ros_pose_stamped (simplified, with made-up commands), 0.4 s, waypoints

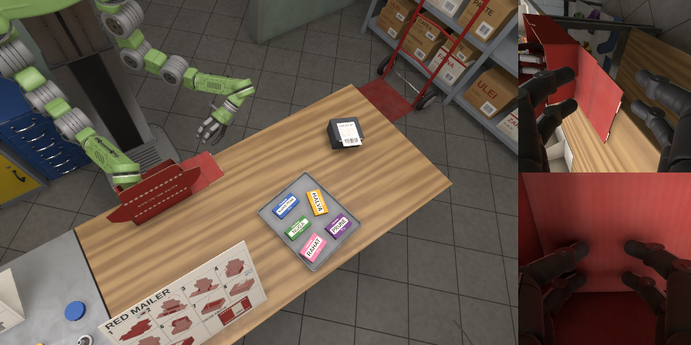R 639 -35 867, 1 1 -100, -5 100 1, 33, tips 18 -22 146, 18 27 146, -18 26 147, -18 -28 146. L 511 280 900, 18 -81 -56, -19 53 -82, 58, tips 18 37 147, 18 -37 147, -18 -37 146, -18 37 147. Base. Camera 1222 31 2009, -37 28 -88, 53 84 4
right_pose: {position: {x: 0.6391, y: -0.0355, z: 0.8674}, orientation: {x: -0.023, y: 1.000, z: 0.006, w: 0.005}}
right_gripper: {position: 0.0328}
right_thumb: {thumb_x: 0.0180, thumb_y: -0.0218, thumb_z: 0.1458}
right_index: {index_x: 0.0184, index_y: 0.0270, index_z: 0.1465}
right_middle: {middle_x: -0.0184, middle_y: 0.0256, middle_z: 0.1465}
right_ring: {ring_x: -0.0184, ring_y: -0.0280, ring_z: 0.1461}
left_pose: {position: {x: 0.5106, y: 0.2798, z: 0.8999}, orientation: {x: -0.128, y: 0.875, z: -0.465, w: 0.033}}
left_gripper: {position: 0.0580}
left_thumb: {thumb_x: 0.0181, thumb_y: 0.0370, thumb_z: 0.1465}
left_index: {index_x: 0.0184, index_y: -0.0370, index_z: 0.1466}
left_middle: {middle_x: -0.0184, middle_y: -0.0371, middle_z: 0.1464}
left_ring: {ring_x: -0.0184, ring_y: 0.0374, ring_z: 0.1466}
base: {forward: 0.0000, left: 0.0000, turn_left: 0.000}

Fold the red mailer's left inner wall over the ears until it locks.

right_pose: {position: {x: 0.6361, y: -0.0396, z: 0.8507}, orientation: {x: -0.027, y: 1.000, z: 0.000, w: 0.001}}
right_gripper: {position: 0.0183}
right_thumb: {thumb_x: 0.0183, thumb_y: -0.0263, thumb_z: 0.1470}
right_index: {index_x: 0.0184, index_y: 0.0170, index_z: 0.1465}
right_middle: {middle_x: -0.0184, middle_y: 0.0252, middle_z: 0.1463}
right_ring: {ring_x: -0.0184, ring_y: -0.0252, ring_z: 0.1466}
left_pose: {position: {x: 0.5034, y: 0.3042, z: 0.8761}, orientation: {x: -0.102, y: 0.869, z: -0.481, w: 0.054}}
left_gripper: {position: 0.0575}
left_thumb: {thumb_x: 0.0181, thumb_y: 0.0368, thumb_z: 0.1465}
left_index: {index_x: 0.0184, index_y: -0.0376, index_z: 0.1470}
left_middle: {middle_x: -0.0184, middle_y: -0.0374, middle_z: 0.1464}
left_ring: {ring_x: -0.0184, ring_y: 0.0371, ring_z: 0.1465}
